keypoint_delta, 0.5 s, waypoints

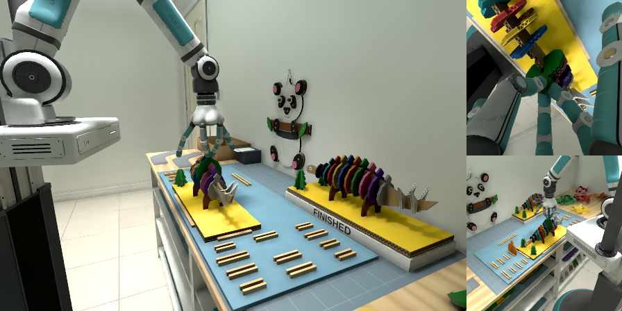R -80 170 789, 2 100 0, 40 -1 -92, 2, tips 0 -8 146, 96 -31 142, 6 8 147, -5 8 146, -89 -29 145. Base. Camera 371, 0 22 97, 100 1 0

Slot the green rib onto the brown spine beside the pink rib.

R500514499497499506501499496t500522485i500500500m491484489r513481484l500500500
